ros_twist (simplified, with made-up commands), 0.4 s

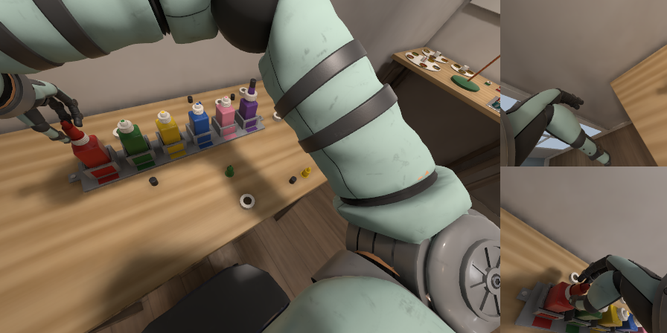R 560 75 131, 0 0 -100, 94 -34 0, 25, tips 13 21 104, 18 58 105, 3 59 105. L 441 389 284, 0 0 -100, -95 -30 0, 81, tips 13 10 103, 18 -89 104, 3 -90 105. Base. Camera 216 -44 407, 38 -42 -82, -53 -83 17

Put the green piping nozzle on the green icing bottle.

right_twist: {linear: {x: -0.001, y: -0.004, z: 0.048}, angular: {x: 0.00, y: 0.00, z: -0.02}}
right_gripper: {position: 0.031}
right_thumb: {thumb_x: 0.000, thumb_y: -0.003, thumb_z: 0.000}
right_index: {index_x: 0.000, index_y: 0.006, index_z: 0.000}
right_middle: {middle_x: 0.000, middle_y: 0.005, middle_z: 0.000}
left_twist: {linear: {x: 0.000, y: 0.000, z: 0.000}, angular: {x: 0.00, y: 0.00, z: 0.00}}
left_gripper: {position: 0.081}
left_thumb: {thumb_x: 0.000, thumb_y: 0.000, thumb_z: 0.000}
left_index: {index_x: 0.000, index_y: 0.000, index_z: 0.000}
left_middle: {middle_x: 0.000, middle_y: 0.000, middle_z: 0.000}
cmd_vel: {linear: {x: 0.000, y: 0.000}, angular: {z: 0.000}}
